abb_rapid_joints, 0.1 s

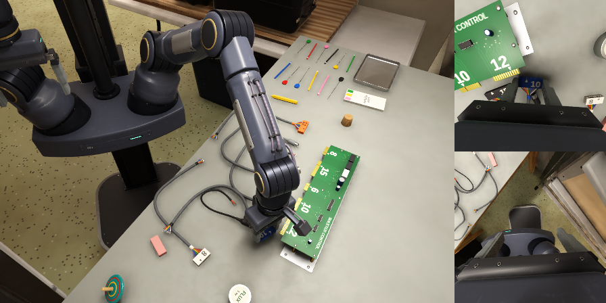R joints -56 3 -16 99 -14 91 41, 307 -95 334, 0 0 -100, 0 -100 0, 110. L joints 9 54 -4 63 -19 61 14, 604 319 28, 0 0 -100, 27 -96 0, 47. Torso joints 529. Camera 911 113 739, -62 21 -76, 32 95 0
T_ROB_R: MoveAbsJ [-56.3,3.4,-16.3,98.9,-14.2,91.1,41.4], vmax, fine, tool0;
T_ROB_R: g_MoveTo 110.0;
T_ROB_L: MoveAbsJ [8.9,53.6,-3.5,63.0,-19.4,60.8,13.5], vmax, fine, tool0;
T_ROB_L: g_MoveTo 47.2;
Set_torso [528.8];

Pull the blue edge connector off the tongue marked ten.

T_ROB_L: MoveAbsJ [9.3,54.7,-3.6,63.2,-19.5,59.5,13.3], vmax, fine, tool0;
T_ROB_L: g_MoveTo 37.5;
